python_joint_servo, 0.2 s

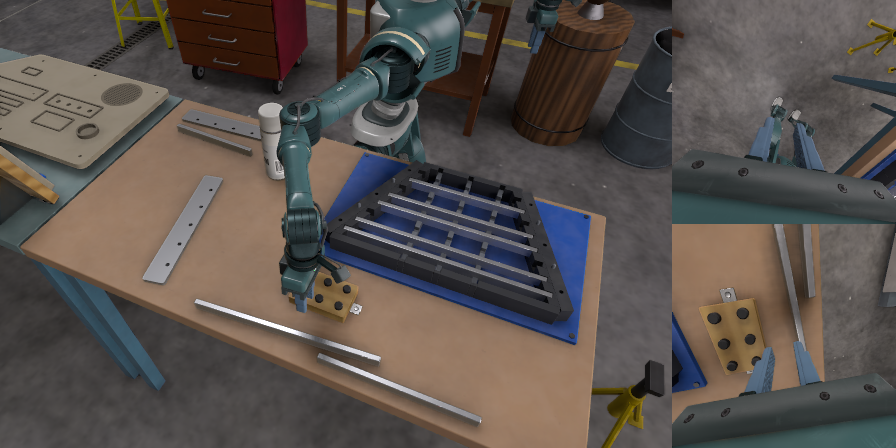R joints 91 111 -89 55 -93 86 -63, 121 -805 102, 3 -10 -99, 14 -98 10, 28. L joints 123 65 -102 129 112 -96 86, 325 246 209, 0 0 -100, 38 -92 0, 28. Torso joints 468. Base. Camera 420 -1234 936, -31 58 -75, 89 46 0
right.servo_j([1.583, 1.929, -1.545, 0.968, -1.629, 1.499, -1.105])
right.gripper.move(0.028)
left.servo_j([2.149, 1.142, -1.776, 2.251, 1.959, -1.678, 1.495])
left.gripper.move(0.028)
torso.move(0.468)
base.move(0.000, 0.000, 0.000)

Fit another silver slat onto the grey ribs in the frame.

right.servo_j([1.602, 1.834, -1.665, 0.745, -1.563, 1.410, -1.239])
left.servo_j([2.149, 1.142, -1.776, 2.250, 1.959, -1.679, 1.495])
